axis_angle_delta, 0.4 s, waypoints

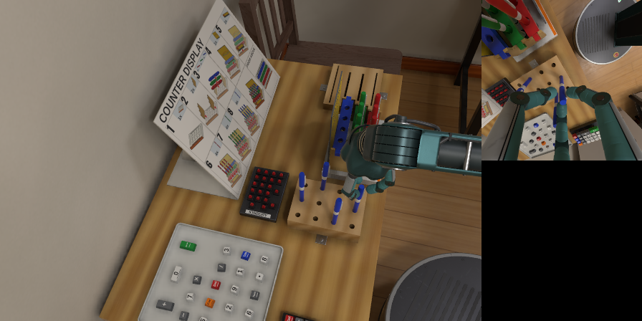R 404 106 146, 0 0 -100, -75 66 0, 20, tips 0 -18 152, 15 9 153, -16 9 153. Base. Camera 261 578 936, 40 -41 -82, -81 -58 -11

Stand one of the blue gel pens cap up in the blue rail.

position: -0.4 0.2 -0.2; gripper: 0.7; thumb: 0.0 0.5 0.0; index: -0.5 -0.3 0.0; middle: 0.5 -0.3 0.0
